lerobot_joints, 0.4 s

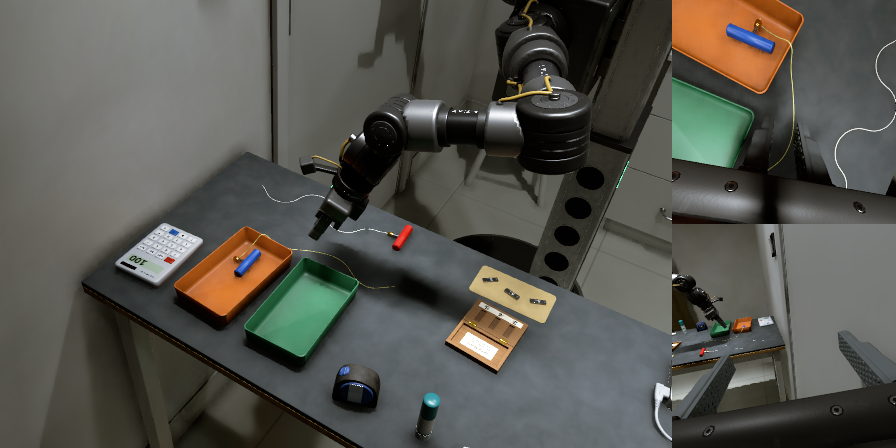R joints 49 39 -19 119 -57 13 -108, 504 -104 316, 19 98 -7, 98 -18 13, 110. L joints 69 119 -83 117 -52 -2 -78, 262 668 88, 40 10 -91, 22 -98 -1, 22. Torso joints 641. Camera -193 1435 909, 36 -65 -67, -85 -52 6
{"right_j1.pos": 48.8, "right_j2.pos": 38.5, "right_j3.pos": -18.9, "right_j4.pos": 119.3, "right_j5.pos": -56.6, "right_j6.pos": 13.4, "right_j7.pos": -108.2, "right_grip.pos": 100, "left_j1.pos": 69.4, "left_j2.pos": 119.2, "left_j3.pos": -83.2, "left_j4.pos": 117.4, "left_j5.pos": -51.9, "left_j6.pos": -2.0, "left_j7.pos": -77.6, "left_grip.pos": 20, "t1.pos": 641.1}

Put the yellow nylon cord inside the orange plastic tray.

{"right_j1.pos": 48.8, "right_j2.pos": 38.5, "right_j3.pos": -18.9, "right_j4.pos": 119.3, "right_j5.pos": -56.7, "right_j6.pos": 13.4, "right_j7.pos": -108.1, "right_grip.pos": 100, "left_j1.pos": 67.3, "left_j2.pos": 122.6, "left_j3.pos": -81.1, "left_j4.pos": 126.1, "left_j5.pos": -57.8, "left_j6.pos": -3.1, "left_j7.pos": -69.2, "left_grip.pos": 20, "t1.pos": 640.9}
